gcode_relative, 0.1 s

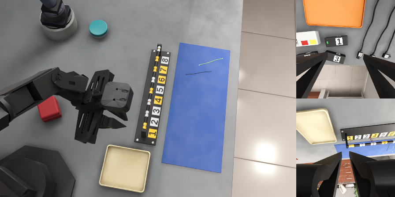R 259 -297 915, 60 0 -80, 4 100 3, 13. L 395 471 999, -2 3 -100, 1 100 3, 66. Camera 333 -495 1547, -4 38 -92, 99 17 2

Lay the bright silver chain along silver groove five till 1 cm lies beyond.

T1 G91 G1 X0.3 Y4.3 Z-16.0 A-0.2 B-2.6 C0.2 S13.5
